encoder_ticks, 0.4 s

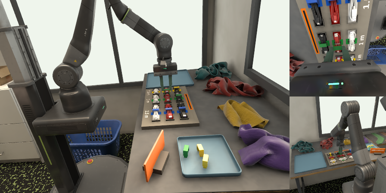R joints -11 38 93 0 49 101, 529 20 77, 0 0 -100, -100 0 0, 28. Torso joints 422. Base. Camera 510 -841 433, -10 90 -41, 99 6 -11
1928,2476,3108,2044,2606,3196,28,422,0,0,2048

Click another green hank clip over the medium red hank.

1924,2477,3107,2043,2608,3196,0,422,0,0,2048
